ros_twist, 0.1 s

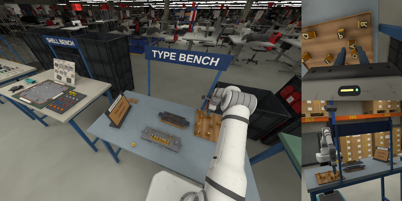R 747 -53 66, -1 0 -100, 100 -10 -1, 32. Base. Head 23 42. Camera 2 182 753, 68 29 -67, 39 -92 0

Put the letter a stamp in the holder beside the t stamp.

twist: {linear: {x: 0.004, y: 0.001, z: -0.012}, angular: {x: 0.00, y: 0.00, z: 0.00}}
gripper: {position: 0.032}
cmd_vel: {linear: {x: 0.000, y: 0.000}, angular: {z: 0.00}}
head: {pan: 0.00, tilt: 0.00}
